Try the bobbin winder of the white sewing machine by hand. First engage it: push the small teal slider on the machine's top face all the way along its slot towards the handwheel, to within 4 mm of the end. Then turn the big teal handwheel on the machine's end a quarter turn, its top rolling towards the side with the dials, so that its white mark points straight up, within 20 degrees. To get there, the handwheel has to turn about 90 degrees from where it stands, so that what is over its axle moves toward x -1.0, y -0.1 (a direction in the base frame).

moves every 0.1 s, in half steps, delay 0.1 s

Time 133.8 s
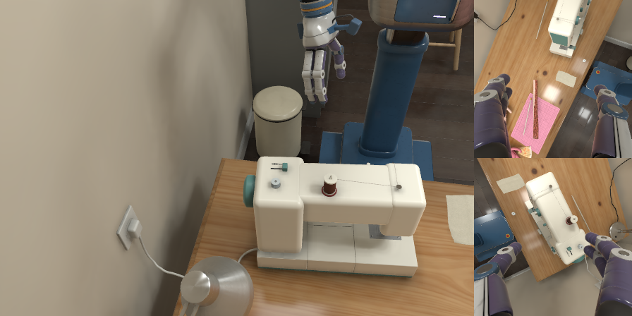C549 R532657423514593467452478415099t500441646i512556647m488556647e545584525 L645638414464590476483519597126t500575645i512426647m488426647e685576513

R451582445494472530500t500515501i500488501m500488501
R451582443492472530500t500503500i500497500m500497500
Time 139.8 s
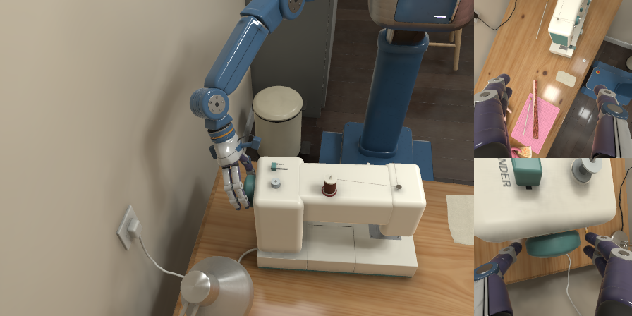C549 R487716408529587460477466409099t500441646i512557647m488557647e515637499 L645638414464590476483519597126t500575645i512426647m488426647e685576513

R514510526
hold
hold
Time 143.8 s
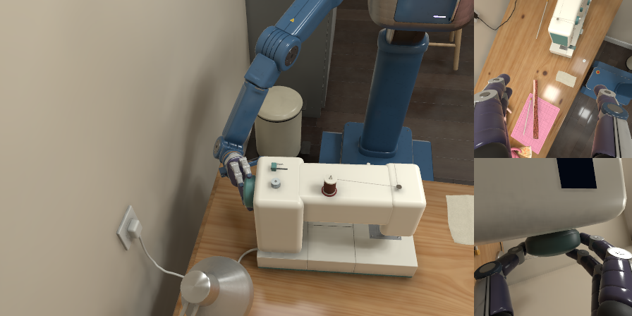C549 R487718408524464410491407535063t500455645i512545647m488526645e514678502 L645638414464590476483519597126t500575645i512426647m488426647e685576513

R508490509
Rt500511499i500484499m500501500 L503498505
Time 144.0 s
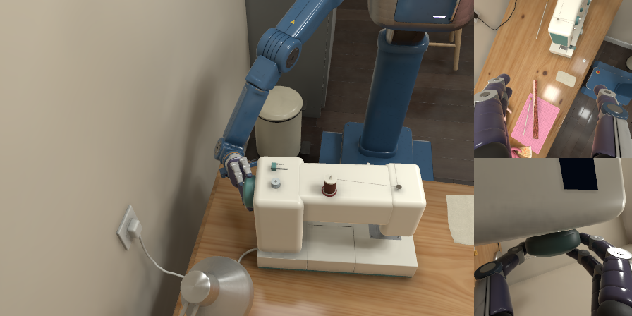C549 R487718408523463410491407536065t500455645i512545647m488529646e514679502 L645638414464590476483519597126t500575645i512426647m488426647e685576513

Rt500512499m500498499
Rt500506500i500492500m500499500
R506492511t500499500i500500501m500501500
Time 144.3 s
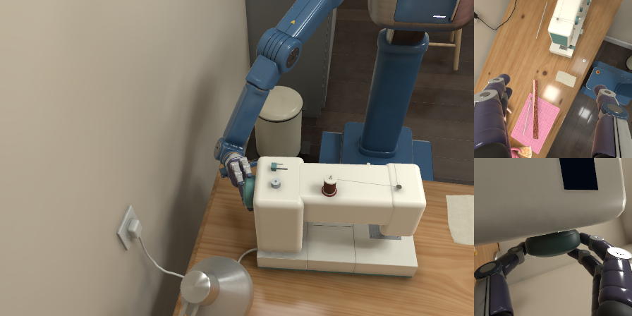C549 R487718408523463410492407536066t500454645i512546647m488529646e515679502 L645638414464590476483519597126t500575645i512426647m488426647e685576513

R507492513t500498500i500502500m500503500
R505494515t500496500i500504500m500505500
R502496520t500490500i500510500m500518501
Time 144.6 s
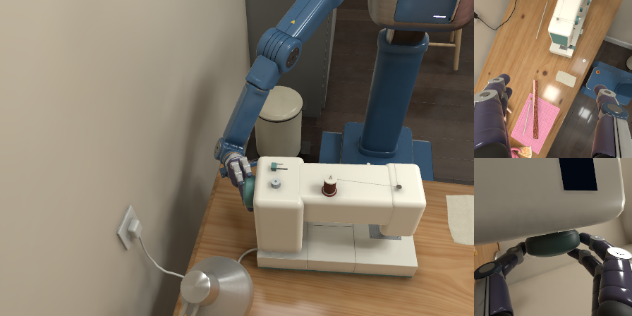C549 R487718408523463410492407536069t500453645i512547647m488530646e514679502 L645638414464590476483519597126t500575645i512426647m488426647e685576513

R498500529502504500500t500478499i500521499m500532500
R490502541502506500500t500477500i500520500m500536501
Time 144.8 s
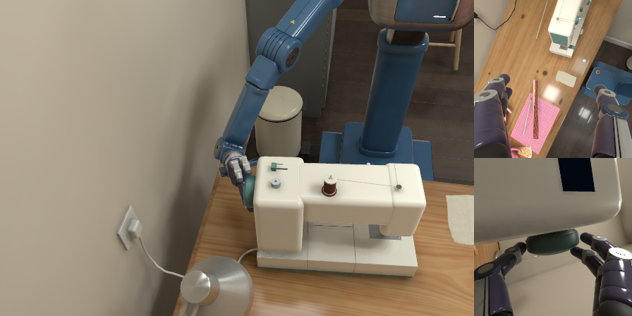C549 R487718410523463410492407536083t500446646i512553647m488540647e514679502 L645638414464590476483519597126t500575645i512426647m488426647e685576513

R478506552502508498500t500486501m500524500
R464508561502510498500t500495501i500509500m500512500
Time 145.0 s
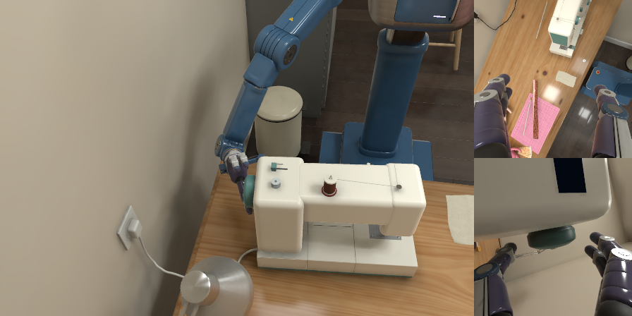C549 R484719415519463409492407536123t500428646i512569647m488568647e512676503 L645638414464590476483519597126t500575645i512426647m488426647e685576513

R453506567502510498500t500495499m500506499
R445504569502510498500t500496499
